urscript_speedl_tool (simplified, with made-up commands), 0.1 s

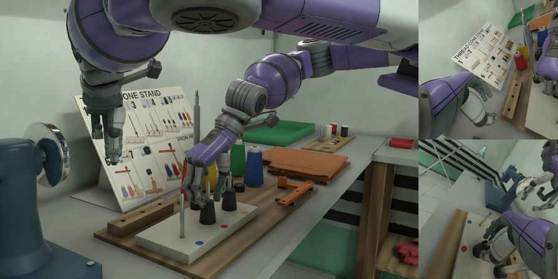R 2 278 723, -1 100 0, -82 -1 -58, 26, tips 15 26 124, 24 67 125, 6 67 126, -10 42 57. L -175 178 683, 0 100 0, 26 0 -96, 35, tips 15 -22 124, 24 -72 125, 6 -72 125, -10 -40 66. Base. Camera 360, 0 21 98, 100 -1 0

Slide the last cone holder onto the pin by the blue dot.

right: speedl(in_tool([0.002, -0.023, -0.160, 0.01, 0.01, -0.09]), a=5)
right: rq_move(169)
right: set_thumb([0.000, 0.000, 0.000])
right: set_index([0.000, 0.010, 0.000])
right: set_middle([0.000, 0.000, 0.000])
right: set_ring([0.000, 0.000, 0.020])
left: speedl(in_tool([0.000, 0.000, 0.000, 0.00, 0.00, 0.00]), a=5)
left: rq_move(161)
left: set_thumb([0.000, 0.000, 0.000])
left: set_index([0.000, 0.000, 0.000])
left: set_middle([0.000, 0.000, 0.000])
left: set_ring([0.000, 0.000, 0.000])
set_base([0.000, 0.000, 0.00])
